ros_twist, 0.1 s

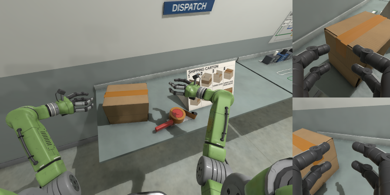R 630 -203 258, 72 66 -23, 65 -75 -11, 35, tips 19 -26 147, 18 26 147, -18 26 146, -18 -26 147. L 569 280 232, 68 -63 -37, -68 -73 -1, 36, tips 18 26 146, 18 -26 147, -18 -26 147, -18 26 146. Base. Camera 112 -5 695, 70 -5 -72, -7 -100 0

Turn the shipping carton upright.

right_twist: {linear: {x: 0.076, y: 0.165, z: -0.159}, angular: {x: 0.14, y: 0.03, z: -0.08}}
right_gripper: {position: 0.036}
right_thumb: {thumb_x: 0.000, thumb_y: 0.000, thumb_z: 0.000}
right_index: {index_x: 0.000, index_y: 0.000, index_z: 0.000}
right_middle: {middle_x: 0.000, middle_y: 0.000, middle_z: 0.000}
right_ring: {ring_x: 0.000, ring_y: 0.000, ring_z: 0.000}
left_twist: {linear: {x: 0.148, y: 0.022, z: -0.177}, angular: {x: -0.44, y: -0.25, z: 0.31}}
left_gripper: {position: 0.036}
left_thumb: {thumb_x: 0.000, thumb_y: 0.000, thumb_z: 0.000}
left_index: {index_x: 0.000, index_y: 0.000, index_z: 0.000}
left_middle: {middle_x: 0.000, middle_y: 0.000, middle_z: 0.000}
left_ring: {ring_x: 0.000, ring_y: 0.000, ring_z: 0.000}
cmd_vel: {linear: {x: 0.000, y: 0.000}, angular: {z: 0.00}}
